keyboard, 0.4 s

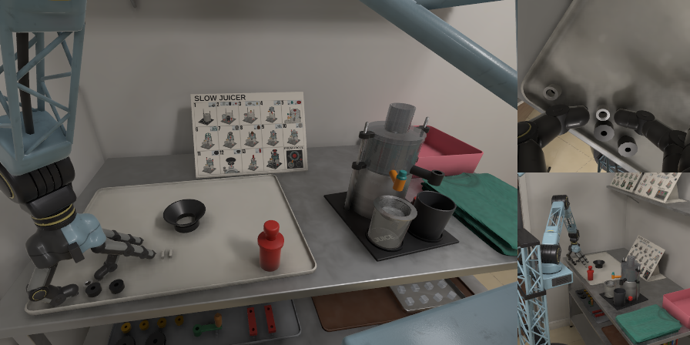R -353 487 352, 0 100 0, 67 0 74, 30, tips 0 -30 158, 30 124 158, 0 23 159, -30 124 157. Camera 500, 1 51 86, 100 -1 0

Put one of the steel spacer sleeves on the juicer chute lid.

> f3 x18 thumb 0 7 0 index 0 0 -1 middle 0 -7 1
